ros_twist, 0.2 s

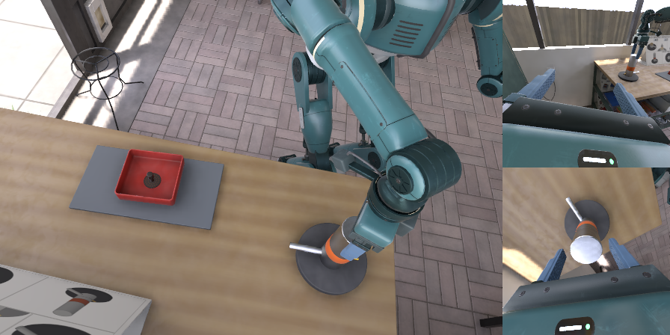R 529 -394 979, 1 -1 -100, -64 76 -1, 80. L 423 183 1065, 72 -69 -7, -69 -69 -22, 110. Base. Camera 636 -658 1504, -46 21 -86, 32 95 6

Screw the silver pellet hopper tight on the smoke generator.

right_twist: {linear: {x: -0.033, y: 0.011, z: 0.142}, angular: {x: -0.03, y: -0.10, z: 0.64}}
right_gripper: {position: 0.080}
left_twist: {linear: {x: 0.000, y: 0.000, z: 0.000}, angular: {x: 0.00, y: 0.00, z: 0.00}}
left_gripper: {position: 0.110}
cmd_vel: {linear: {x: 0.000, y: 0.000}, angular: {z: 0.00}}
